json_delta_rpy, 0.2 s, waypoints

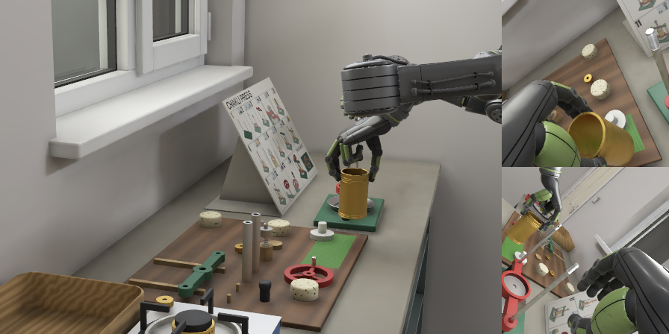R 549 -78 206, 11 58 -81, -15 81 56, 30, tips 15 25 124, 21 69 126, 4 69 125, -12 70 122, -28 72 109. L 387 226 155, 1 0 -100, -88 -47 -1, 51, tips 15 -13 124, 24 -79 125, 6 -79 125, -10 -41 58, -22 -41 52. Base. Camera -394 1657 588, 57 -78 -25, -80 -60 2

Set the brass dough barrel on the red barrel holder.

{"right": {"position": {"x": -0.3, "y": -0.2, "z": 0.7}, "rotation": {"roll": 0.1, "pitch": -0.1, "yaw": 0.0}, "thumb": {"thumb_x": 0.0, "thumb_y": 0.1, "thumb_z": 0.0}, "middle": {"middle_x": 0.0, "middle_y": 0.2, "middle_z": 0.1}, "ring": {"ring_x": 0.0, "ring_y": -0.1, "ring_z": 0.0}, "little": {"little_x": 0.1, "little_y": -0.2, "little_z": 0.0}}, "left": {"position": {"x": -9.3, "y": -61.9, "z": 16.9}, "rotation": {"roll": -0.1, "pitch": 0.1, "yaw": 12.5}, "grip": 0.38, "thumb": {"thumb_x": 2.1, "thumb_y": -32.2, "thumb_z": -8.0}, "index": {"index_x": -1.9, "index_y": 16.8, "index_z": -2.9}, "middle": {"middle_x": 0.0, "middle_y": 16.9, "middle_z": -4.9}, "ring": {"ring_x": 0.0, "ring_y": -0.5, "ring_z": -0.9}, "little": {"little_x": 0.0, "little_y": -0.8, "little_z": -1.7}}, "base": {"forward": -0.1, "left": -0.1, "turn_left": 0.0}}
